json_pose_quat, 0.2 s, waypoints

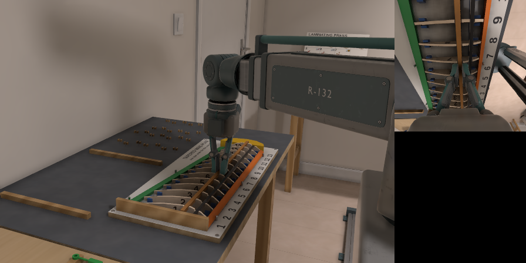R 449 -317 48, 0 0 -100, -100 0 0, 7. Camera 171 502 397, 36 -89 -29, -92 -39 2
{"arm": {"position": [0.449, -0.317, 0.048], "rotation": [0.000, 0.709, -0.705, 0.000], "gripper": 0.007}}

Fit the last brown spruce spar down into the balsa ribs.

{"arm": {"position": [0.449, -0.317, 0.046], "gripper": 0.017}}
